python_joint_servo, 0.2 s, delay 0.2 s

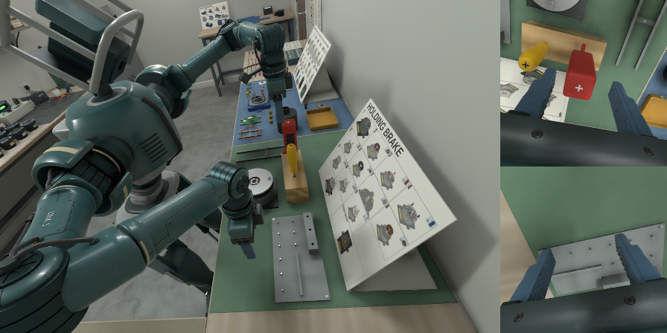R joints 114 53 -121 123 -84 72 -121, 375 -211 122, 0 1 -100, -11 99 1, 70. L joints 111 37 -95 100 -71 95 -109, 443 138 262, -1 0 -100, -12 99 0, 62. Torso joints 422. Base. Camera 526 -527 637, -24 73 -64, 97 14 -20
right.servo_j([1.984, 0.926, -2.107, 2.150, -1.463, 1.262, -2.115])
right.gripper.move(0.070)
left.servo_j([1.942, 0.638, -1.654, 1.746, -1.247, 1.657, -1.909])
left.gripper.move(0.062)
torso.move(0.422)
base.move(0.000, 0.000, 0.000)

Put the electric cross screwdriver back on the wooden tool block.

right.servo_j([1.983, 0.925, -2.107, 2.148, -1.463, 1.261, -2.115])
left.servo_j([2.010, 0.745, -1.624, 2.046, -1.163, 1.643, -1.711])
